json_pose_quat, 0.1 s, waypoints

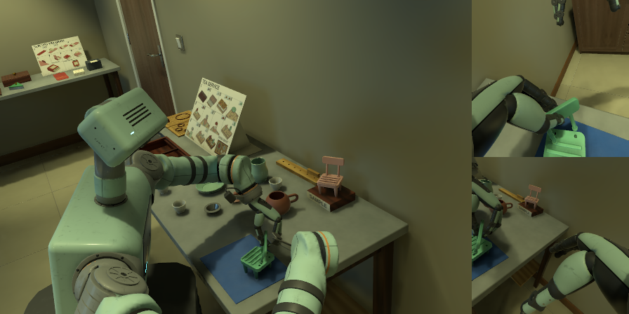R 475 -99 170, -29 38 -88, 78 62 1, 81, tips 13 -9 104, 18 87 105, 3 87 105. L 403 66 122, -25 -27 -93, -95 25 18, 1, tips 14 -31 104, 17 -45 105, 7 -44 104. Base. Camera 334 -787 802, 3 89 -45, 99 -10 -14
{"right": {"position": [0.475, -0.099, 0.170], "rotation": [0.219, -0.420, -0.874, -0.109], "gripper": 0.081, "thumb": [0.013, -0.009, 0.104], "index": [0.018, 0.087, 0.105], "middle": [0.003, 0.087, 0.105]}, "left": {"position": [0.403, 0.066, 0.122], "rotation": [0.185, 0.611, -0.769, 0.029], "gripper": 0.001, "thumb": [0.014, -0.031, 0.104], "index": [0.017, -0.045, 0.105], "middle": [0.007, -0.044, 0.104]}, "base": [0.000, 0.000, 0.000]}

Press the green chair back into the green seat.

{"right": {"position": [0.475, -0.099, 0.171], "rotation": [0.217, -0.421, -0.874, -0.105]}, "left": {"position": [0.402, 0.067, 0.121], "rotation": [0.173, 0.653, -0.737, 0.023], "gripper": 0.000, "thumb": [0.021, -0.062, 0.087], "index": [0.016, -0.025, 0.094], "middle": [0.004, -0.033, 0.098]}}
